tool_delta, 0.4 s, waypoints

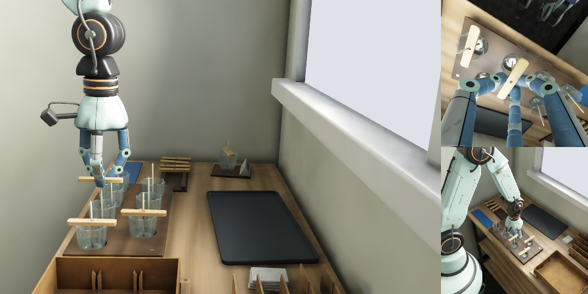R -205 278 802, 0 100 0, -3 0 100, 15, tips 0 -22 147, 10 7 148, -10 7 148. Base. Camera 390, 1 26 97, 100 -4 0

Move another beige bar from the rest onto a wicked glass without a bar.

R499499505500500500497t500502499i500499500m501499499
